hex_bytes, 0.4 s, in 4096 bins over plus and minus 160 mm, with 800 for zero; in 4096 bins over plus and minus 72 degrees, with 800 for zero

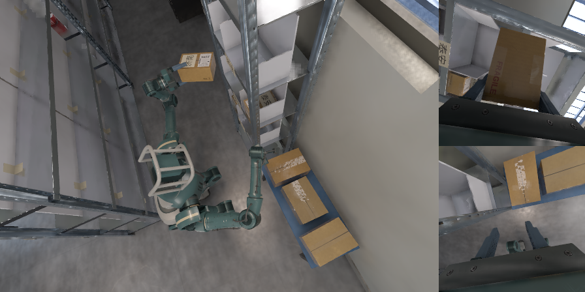R 27 1151 396, 13 96 23, 36 17 -91, 56. L -327 826 772, 89 9 45, 3 -99 13, 83. Base. Camera 1619, -17 91 38, 98 19 0

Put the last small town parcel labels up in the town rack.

8008008008008008007DB99EB0B99976DA45847567800800800
